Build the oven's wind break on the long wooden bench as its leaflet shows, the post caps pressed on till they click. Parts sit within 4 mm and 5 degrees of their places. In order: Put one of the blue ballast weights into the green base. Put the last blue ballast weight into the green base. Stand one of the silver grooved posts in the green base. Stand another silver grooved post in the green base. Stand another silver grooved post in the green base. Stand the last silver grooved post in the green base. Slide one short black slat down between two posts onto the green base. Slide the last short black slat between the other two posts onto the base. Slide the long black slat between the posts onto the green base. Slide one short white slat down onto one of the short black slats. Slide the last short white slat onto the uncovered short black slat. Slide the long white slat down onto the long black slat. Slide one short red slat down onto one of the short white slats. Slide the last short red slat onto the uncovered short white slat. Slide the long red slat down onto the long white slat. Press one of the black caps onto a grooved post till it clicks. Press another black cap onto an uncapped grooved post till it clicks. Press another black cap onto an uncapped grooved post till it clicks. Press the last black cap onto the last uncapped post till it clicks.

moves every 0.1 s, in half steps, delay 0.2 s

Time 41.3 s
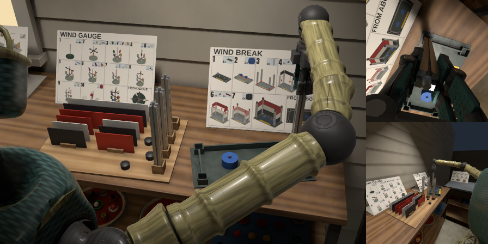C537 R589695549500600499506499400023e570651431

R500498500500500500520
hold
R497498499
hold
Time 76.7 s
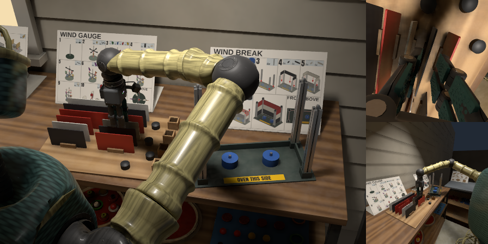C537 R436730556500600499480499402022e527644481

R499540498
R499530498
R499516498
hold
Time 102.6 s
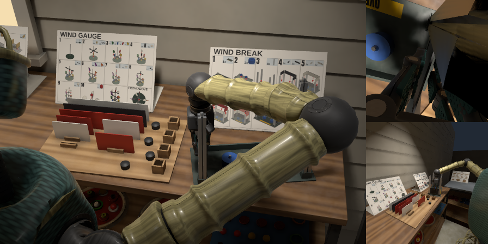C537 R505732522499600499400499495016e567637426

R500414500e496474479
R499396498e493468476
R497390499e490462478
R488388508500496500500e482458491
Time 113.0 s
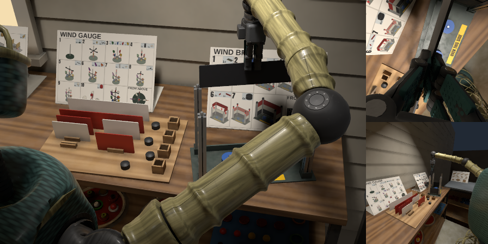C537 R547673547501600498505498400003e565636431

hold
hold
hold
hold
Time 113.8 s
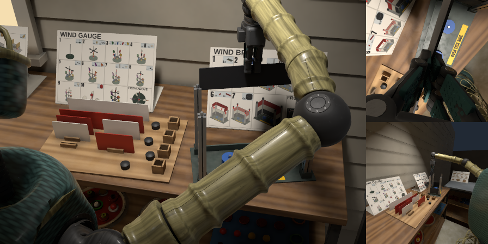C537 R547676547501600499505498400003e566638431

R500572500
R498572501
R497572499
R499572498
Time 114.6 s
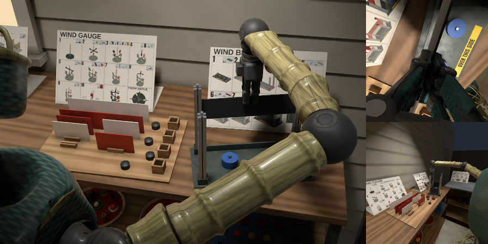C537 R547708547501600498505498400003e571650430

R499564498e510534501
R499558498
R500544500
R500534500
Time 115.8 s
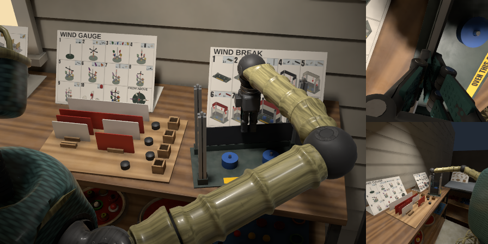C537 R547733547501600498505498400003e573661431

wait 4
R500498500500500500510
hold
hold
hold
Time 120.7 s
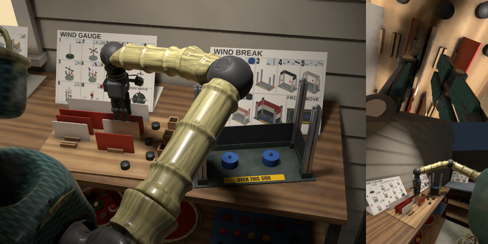C537 R438728565501600500481500402026e523645484

R500542500
R499540498
R500530500
R500516500
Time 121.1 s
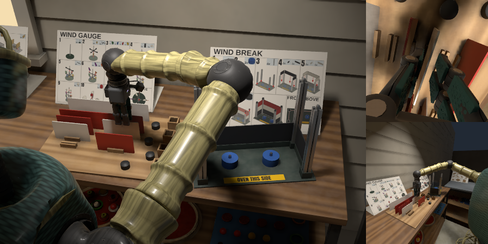C537 R438737565501600500481500402021e523649485

hold
hold
R499500498500500500479
hold
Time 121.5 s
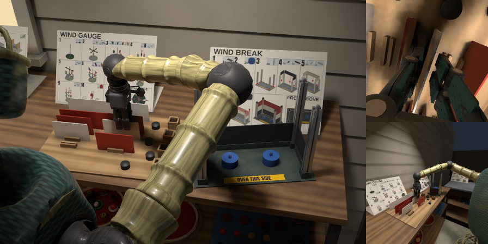C537 R438739565501600500481500402021e523650486

hold
hold
hold
hold
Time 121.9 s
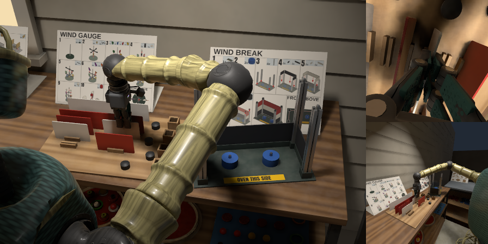C537 R438739565501600500481500402002e524650486

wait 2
R498486501
R500470500
R506444498
R514424496500502500500
R533412492500510500500
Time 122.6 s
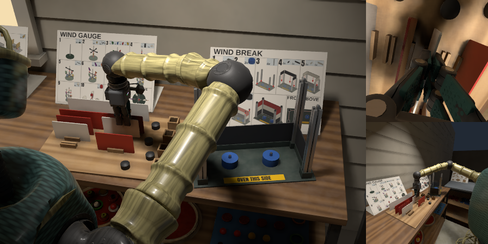C537 R439731565501600500481500402002e524647484

R549412487498518501500
R559414484498522501500
R564416484500522500500
R567414485499522498500
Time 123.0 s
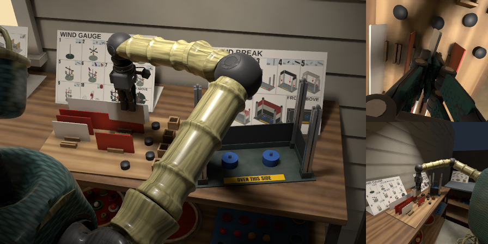C537 R450712562500600500468500405002e530638476

R565412483499522498500
R565414483500522500500e531468453
R567414485500522500500
R567416485497522499500
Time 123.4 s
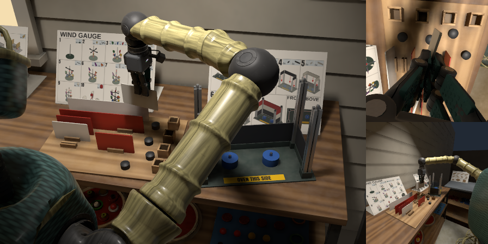C537 R462696559500600500455500411002e537630465

R564416484497522499500
R564416484500522500500
R567418482500522500500
R576424481500522500500
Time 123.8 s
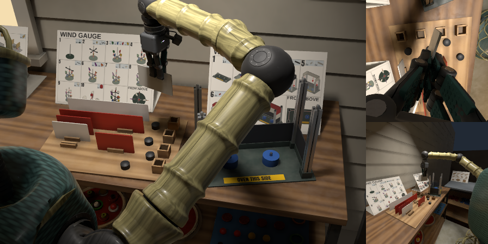C537 R476678556500600499441499419002e542623454

R582436479499522498500
R592454480499524498500
R600470477499526498500
R603486475500524500500
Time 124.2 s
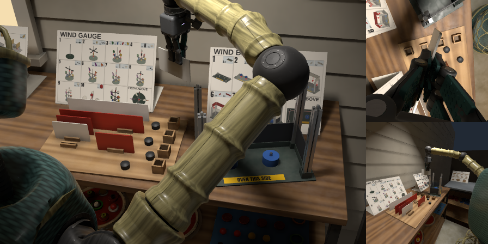C537 R494664551500600499428499431002e547619443

R605496473500522500500
R605500473500522500500
R603500475499522498500
R603500475499522498500e532518457
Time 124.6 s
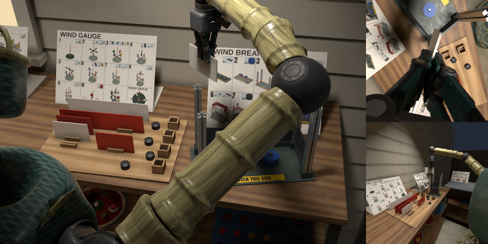C537 R517662545499600499417499444002e555621432

R603500475499522498500
R606502475500522500500
R604502476502522499500
R603500475501522497500
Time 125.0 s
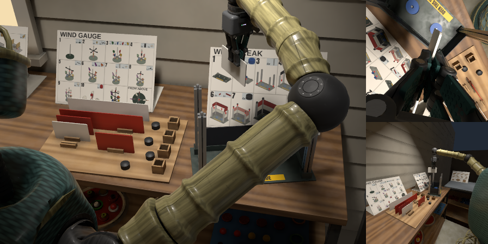C537 R539663540499600499409499459002e561624423

R603500475499522498500
R605498473499522498500
R605500473500522500500
R603500475500522500500
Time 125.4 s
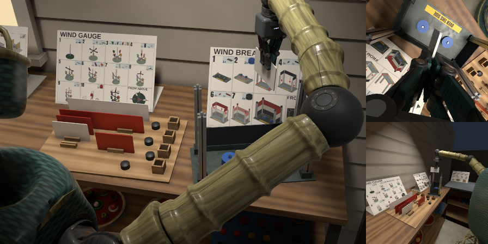C537 R562663534499600499403499474002e566627416

R602500476501522497500
R589504479501520497500
R574506482499516498500
R545514489499510498500
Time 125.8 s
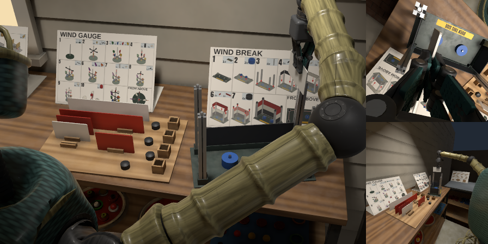C537 R584664529499600499400499490002e568630412

R517522496
R500516500
hold
hold
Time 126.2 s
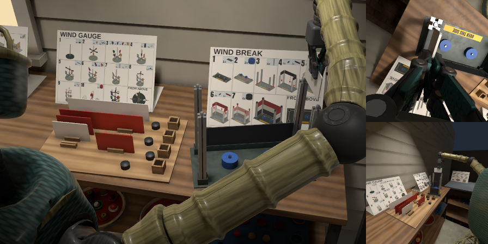C537 R590667527500600499400500495002e569632411

hold
R498502501
R500506500
R500508500
R499510498
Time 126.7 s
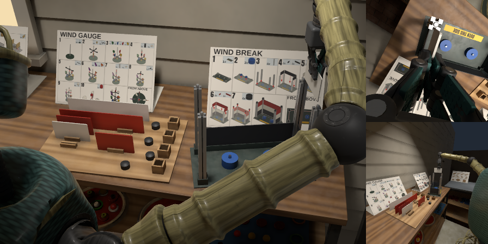C537 R590668527500600499400500495002e570632411

R497510499
R497510499e506512498
R498510501
R498510501
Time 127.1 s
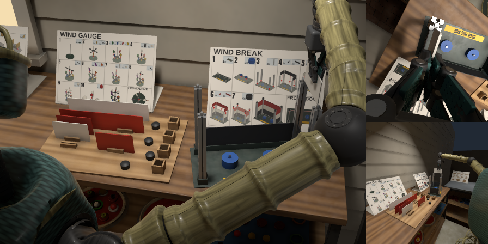C537 R590671527500600499400500495002e571633410

R497508499
R497506499
R497504499
hold
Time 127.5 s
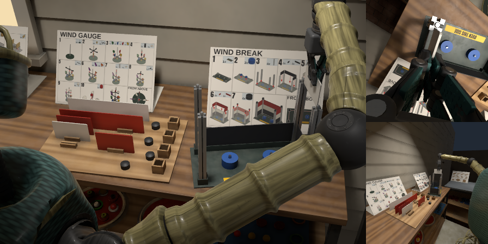C537 R590673527500600499400500495002e571635410

hold
hold
R498508501
R498524501
R500544500
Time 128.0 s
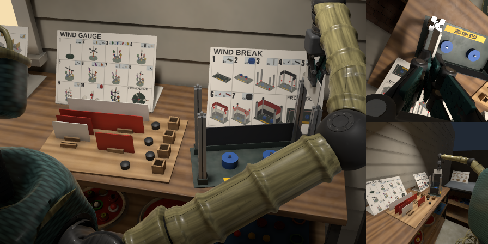C537 R590674527500600499400500495002e571635410

R499560498
R499568498
R500566500
R497566499
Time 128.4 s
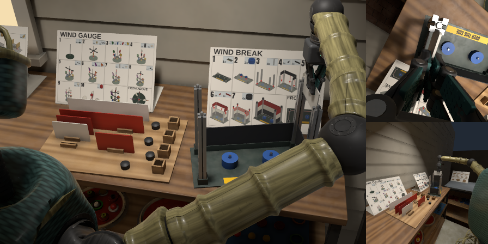C537 R590684527500600499400500495002e574639409

R497566499
R497558499
R499550498
R497540499
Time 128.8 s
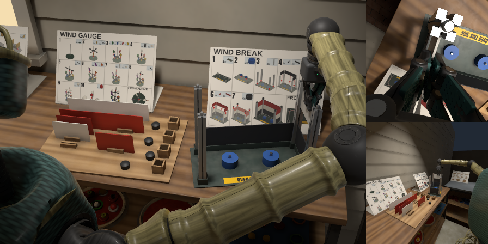C537 R590699527500600499400500494002e576644408

R498532501
R498528501
R499528498
R499524498
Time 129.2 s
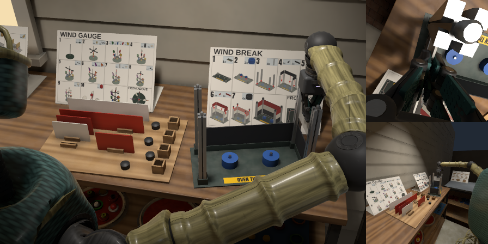C537 R590707527500600499400500495002e577647408

R498520501
R498510501
hold
hold
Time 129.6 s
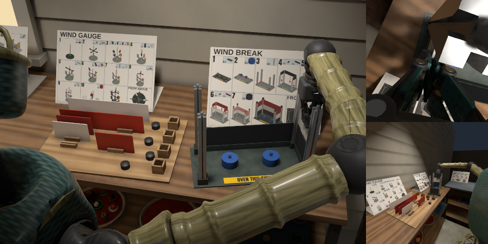C537 R590713527500600499400499495002e577649408

R497498499500500500510
hold
hold
hold
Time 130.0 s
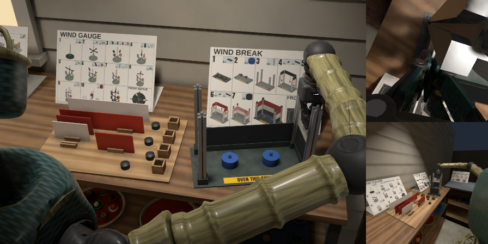C537 R590713527499600499400499495016e577649408

hold
hold
R500486500
R498468501
R496440501
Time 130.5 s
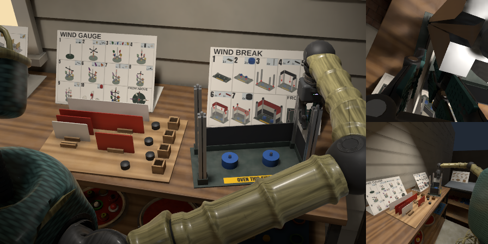C537 R590712527499600499400499495016e577648408

R487420502500498500510
R458420506500492500500
R428432514500486500500
R404452518500484500500e488478515
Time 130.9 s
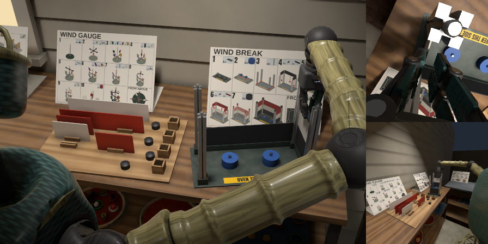C537 R587697527499600499400499492027e575643408

R393466520500482500500
R391474520500480500500
R391476520500478500500
R391474520500480500500
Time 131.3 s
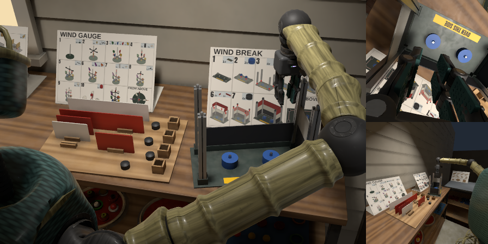C537 R565689532500600499402500479026e572637412

R391474520498480501500
R391474520498480501500
R392476522501480502500
R391474520501480502500e474482541
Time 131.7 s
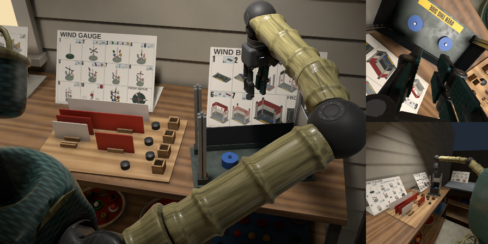C537 R539683536500600499407500462026e567631419

R391476520500478500500
R391480520500478500500
R389484521499480503500
R389492521499482503500
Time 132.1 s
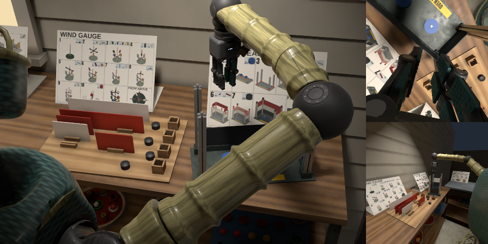C537 R516679541501600499414500448026e561627428

R391500520500482500500
R391510520500482500500
R391518520501482502500
R395532519501480502500e467506558
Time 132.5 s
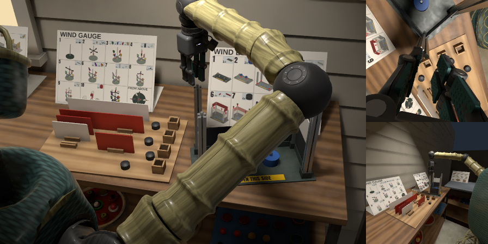C537 R495679545501600499421500438026e552623439

R400540519501478502500e466512561
R400544519500478500500
R398546520500480500500
R398544520501480502500
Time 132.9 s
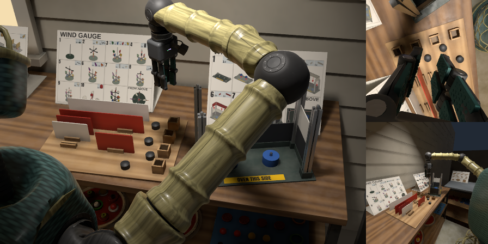C537 R470688549501600499433500426026e544624452

R400546519501480502500
R398546517501480502500
R398546517501480502500
R400544519500480500500
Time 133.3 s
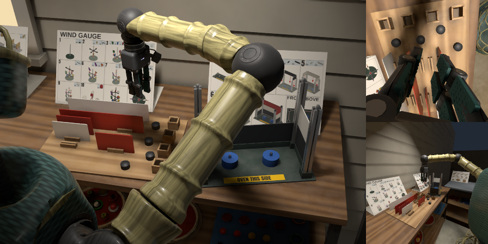C537 R451697553501600499443500418026e533626466

R400544519500480500500
R397546518501480502500
R398546517501480502500
R400546519501480502500
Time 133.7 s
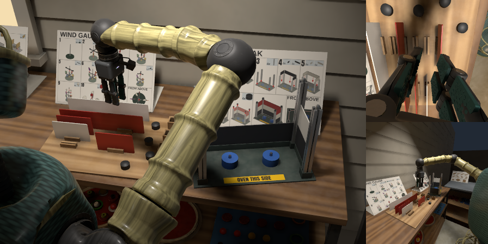C537 R427708558501600499458499409026e519630479

R400546519501480502500
R400546519502480499500
R401544518502480499500
R410542517501482502500
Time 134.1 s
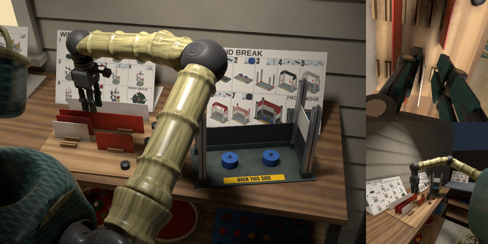C537 R408717561501600499470499405026e503636491

R425542514501484502500
R455536508
R481530503
R498516501
